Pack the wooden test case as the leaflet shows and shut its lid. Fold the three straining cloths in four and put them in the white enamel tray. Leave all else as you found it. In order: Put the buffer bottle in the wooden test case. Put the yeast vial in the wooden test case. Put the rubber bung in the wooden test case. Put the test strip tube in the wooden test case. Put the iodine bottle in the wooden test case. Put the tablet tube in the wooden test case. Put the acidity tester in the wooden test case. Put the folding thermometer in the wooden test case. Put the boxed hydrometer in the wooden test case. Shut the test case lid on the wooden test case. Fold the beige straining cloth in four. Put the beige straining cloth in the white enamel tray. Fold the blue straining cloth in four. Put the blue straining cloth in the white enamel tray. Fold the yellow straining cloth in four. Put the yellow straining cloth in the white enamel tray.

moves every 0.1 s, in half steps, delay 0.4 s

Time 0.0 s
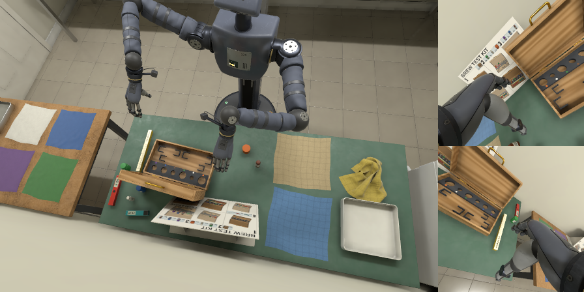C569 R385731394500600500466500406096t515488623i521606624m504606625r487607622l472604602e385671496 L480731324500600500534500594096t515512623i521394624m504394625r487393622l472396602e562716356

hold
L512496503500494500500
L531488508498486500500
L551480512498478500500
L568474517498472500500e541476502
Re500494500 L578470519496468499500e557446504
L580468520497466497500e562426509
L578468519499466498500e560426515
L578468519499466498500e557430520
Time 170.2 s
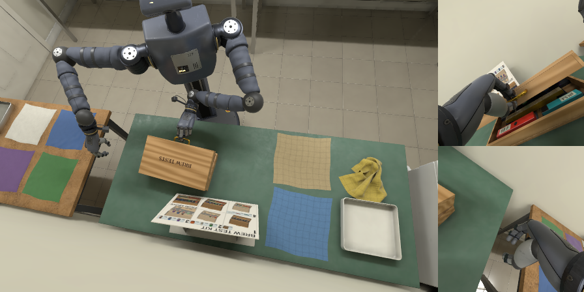C569 R329755348506599516466517408028t515526624i523568625m506568626r490540566l479539560e304685436 L428758358482576437521565573000t515460624i523446626m507447625r490457556l478458551e518719382

L502510507e502514509
Le499506504
hold
hold
L503504505
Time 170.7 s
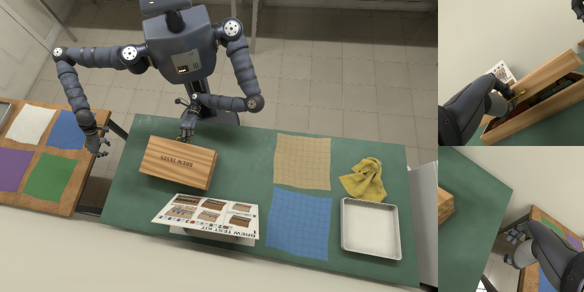C569 R329755348506599516466517408028t515526624i523568625m506568626r490540566l479539560e304685436 L429765360480573434520569570000t515459623i523446626m506447625r490457556l478458551e520730389

L502508507
L502514507t500490497i499509497
L502516507500502498500e503514511
L504514507e505518514
L502514507499500498500e503518513
L502514507e502520515
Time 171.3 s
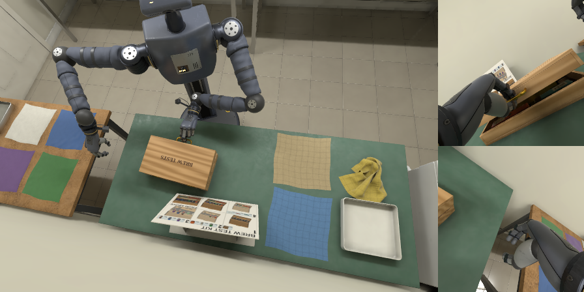C569 R329755348506599516466517408028t515526624i523568625m506568626r490540566l479539560e304685436 L429766360480573434520569570000t515459623i523446626m506447625r490457556l478458551e521731389

L502514507e506520518
L502514507e506520518
L502514507498502500500e506520518
L502514507e504520517
L503512505e504520517
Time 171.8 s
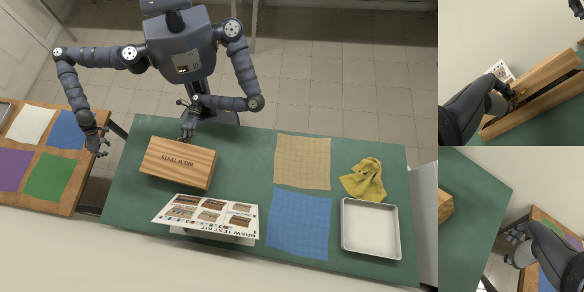C569 R329755348506599516466517408028t515526624i523568625m506568626r490540566l479539560e304685436 L429769361481572433520569569000t515459624i525446626m506448625r490457556l478458551e522735393

L503510505e504518517
L503510505499500498500e502518517
L503510505e502516517
L503510505t500490496m499503499
L503508505
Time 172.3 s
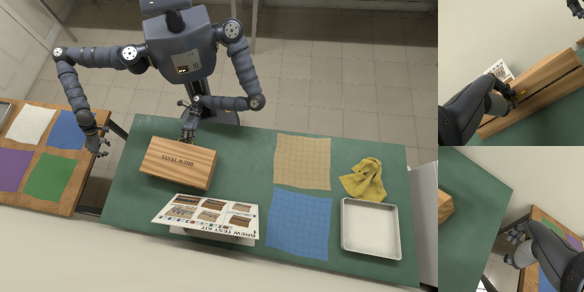C569 R329755348506599516466517408028t515526624i523568625m506568626r490540566l479539560e304685436 L430772361480571433520570568000t515459624i525446626m506448625r490457556l478458551e523741397

L503508505
hold
hold
L501494502500500500500
hold
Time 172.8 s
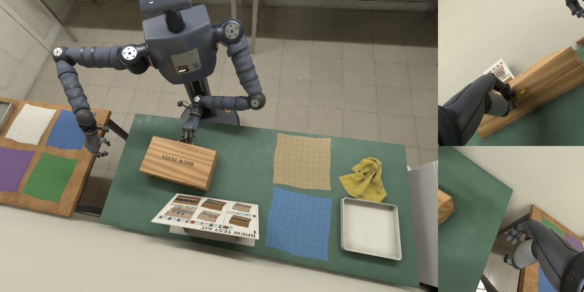C569 R329755348506599516466517408028t515526624i523568625m506568626r490540566l479539560e304685436 L430773361480571432520571568000t516459624i525446626m506448625r490457556l478458551e524743400

hold
hold
L501510502t500492497m500502499
L501512504t500496499i499504499m500501500
L502514507t500501500i500499500m500499500
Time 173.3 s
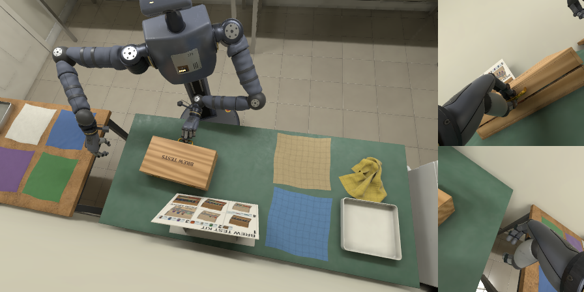C569 R329755348506599516466517408028t515526624i523568625m506568626r490540566l479539560e304685436 L430772361480570432519571567000t516458623i525446626m506448625r490457556l478458551e524743400

Lt500502500i500498500m500498500
L501508504t500503500i499498500m500497500
Lt500504500i499497499m500496499
Lt500506500i499493498m500492499r500502502l500501501
Lm500494500r500502506l501502505
Lt499504501i499496500r500500505l500501503
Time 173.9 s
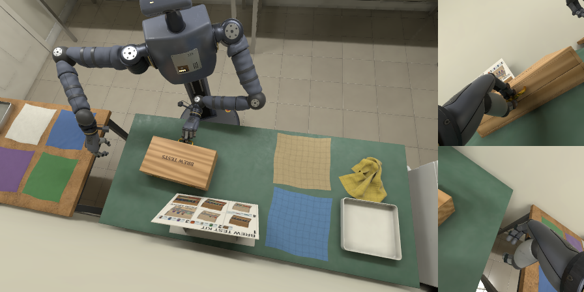C569 R329755348506599516466517408028t515526624i523568625m506568626r490540566l479539560e304685436 L430773362480570432520571567000t516459624i526444627m506447626r490457556l478458551e524744401

Li499500500m501498501r500500503l501501505
Li500502500m501498501r500500502l501501504
Lt500501500i500502500m501497501r500500502
L500500500r500500502
Lr500500502l500500501
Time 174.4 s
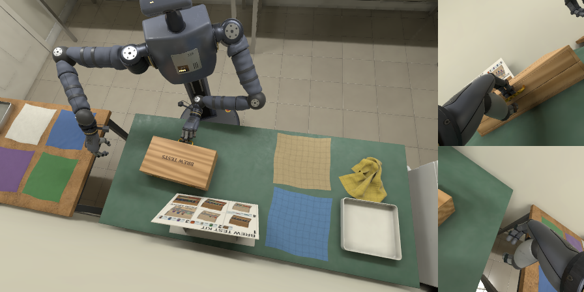C569 R329755348506599516466517408028t515526624i523568625m506568626r490540566l479539560e304685436 L430774362480570432520571568013t515466624i524436625m506440625r490459561l478460555e524744401

Lm500497501r500500502l500500501
L501496502
L504492509m500497501r500501501
L506484516r500501501
L507478522m500501500
L505484520e503496497
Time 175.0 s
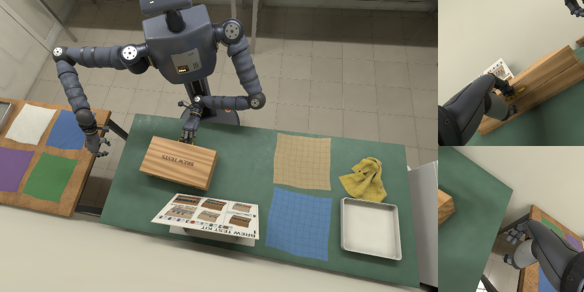C569 R329755348506599516466517408028t515526624i523568625m506568626r490540566l479539560e304685436 L430774362480570432520571568015t515468624i524438625m507439625r490459565l479461559e524744401

L502494509m500502499
hold
hold
hold
hold
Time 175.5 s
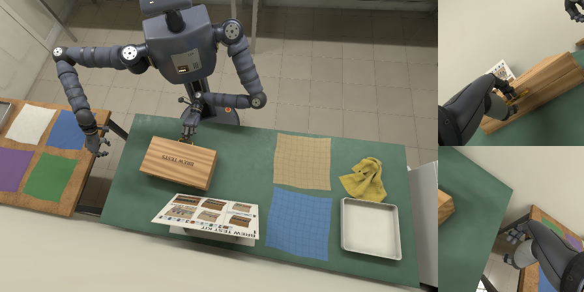C569 R329755348506599516466517408028t515526624i523568625m506568626r490540566l479539560e304685436 L431770366480571432520571568015t515468624i524438626m507437626r490460566l479461559e525744401

hold
L500502500
hold
L500502500
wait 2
R515498499500492500500t500494500i500506500m500506500 L506494499505502497500t500506500i500494500m500494500
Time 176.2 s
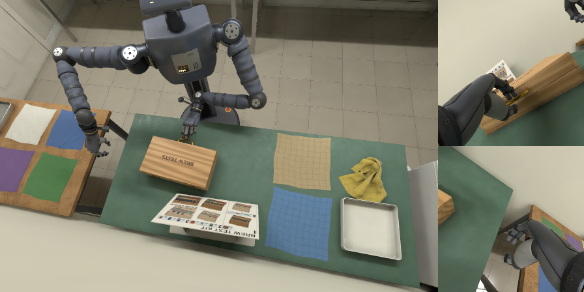C569 R329755348506599516466517408028t515526624i523568625m506568626r490540566l479539560e304685436 L431770366480570432520571568015t515468624i524438626m507438625r490460566l479461559e525744401

R531494501498482500500t500493500i500507500m500507500 L513486499509504496500t500513500i500487500m500486500
R545490501496476499500 L518480500514504495500t500512500m500488500
R555488501496470499500 L523476499516504492500
R560490500497466497500 L525474500516506492500
R560490500497466497500 L523474499516506492500
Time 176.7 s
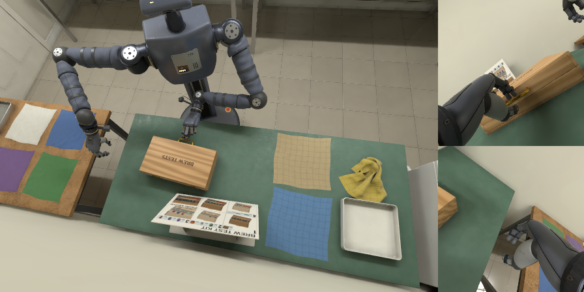C569 R331755348505599516470517406034t515523624i523572625m506572626r490540566l479539560e304685436 L432770366481572434522569569022t515471624i524435626m507435625r490460566l479461559e526743401

R559490502496468499500 L523474499518506492500e528458486
R559490502496468499500 L523476499518506492500e528454486
R562488501497466497500 L523476499518506494500e527456490
R560488500495466497500 L523474499518506494500
R559490502495468497500 L523474499516506492500
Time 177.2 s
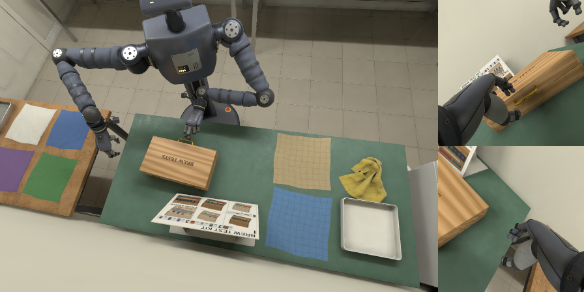C569 R347752348502599513499513401042t515519624i523575625m506575626r490540566l479539560e304685434 L438764367483583447530556577041t515481624i524425626m507425625r490460566l479461559e533736399

R559490502496468499500 L523474499516506492500
R560490500496466499500 L523476499518506492500
R560490500497466497500 L523476497518506492500
R559488502497468497500 L523476497518506492500
R557488502496468499500 L523476499518506492500
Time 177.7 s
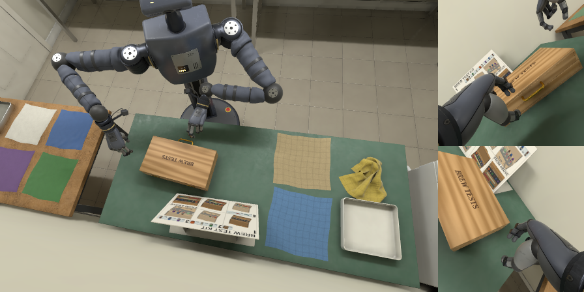C569 R363749348500600509530509405042t515519624i523575625m506575626r490540566l479539560e304686428 L445757367487592462538540583041t515481624i524425626m507425625r490460566l479461559e541723396

R557490502496468499500 L523476499518506492500
R559490502497468497500 L523476499516506492500e518450502
R560490500495466497500 L523476499516506492500e516450504
R558490500495466497500 L523476499518506492500e515454506
R553490501496470499500 L521478499516504494500e513460505
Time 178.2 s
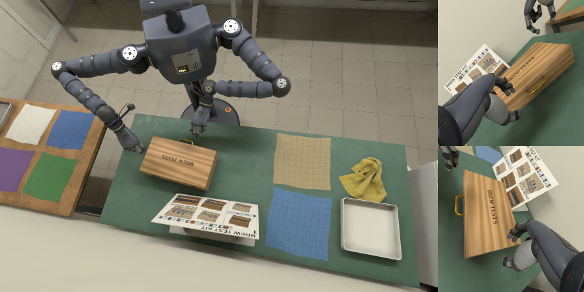C569 R380746348499600506559505419042t515519624i523575625m506575626r490540566l479539560e305688418 L451751367492598480545522586041t515481624i524425626m507425625r490460566l479461559e547711396

R545492501498476500500 L517482498514504495500
R535492500499482498500 L513484499511504497500
R524494502499486498500 L510488500509502496500
R514498503498492500500
R504500501
